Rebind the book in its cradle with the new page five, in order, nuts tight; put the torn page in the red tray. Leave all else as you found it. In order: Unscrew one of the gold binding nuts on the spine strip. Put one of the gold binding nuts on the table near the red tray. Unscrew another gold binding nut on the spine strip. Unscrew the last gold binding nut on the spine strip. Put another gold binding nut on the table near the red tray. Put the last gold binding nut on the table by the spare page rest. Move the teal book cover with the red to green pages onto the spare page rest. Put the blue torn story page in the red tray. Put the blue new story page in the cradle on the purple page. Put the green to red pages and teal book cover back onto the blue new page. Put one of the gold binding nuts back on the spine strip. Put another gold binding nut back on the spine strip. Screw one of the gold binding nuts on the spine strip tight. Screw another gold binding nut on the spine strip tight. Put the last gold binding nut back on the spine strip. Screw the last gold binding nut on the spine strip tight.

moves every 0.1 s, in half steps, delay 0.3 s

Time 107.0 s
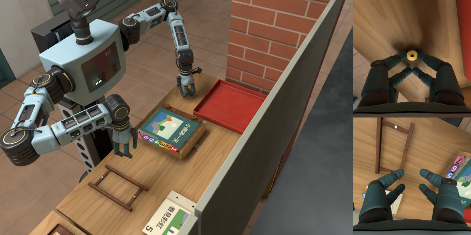C545 R442724428500600500525500597030t519477631i519523631m481523631r481476631e374672393 L499759546500600500550500413018t518517631i519483631m481492628r481508628e478678615

Lt500504500i500496500m500489502r500511502
Lm500491502r500509502
hold
Lm500497501r500503501
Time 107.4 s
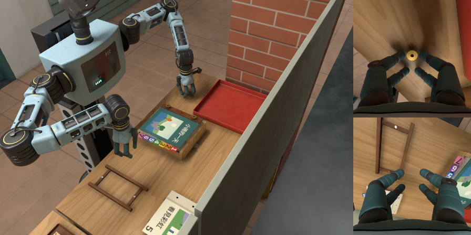C545 R442724428500600500525500597030t519477631i519523631m481523631r481476631e374672393 L499759546500600500550500413029t518522631i519477631m481485629r481515629e478678615

Lm500498501r500502501
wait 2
R518502537 L495458504500546500500
R536504573 L494418508500594500500
R550506598 L498392509500624500500
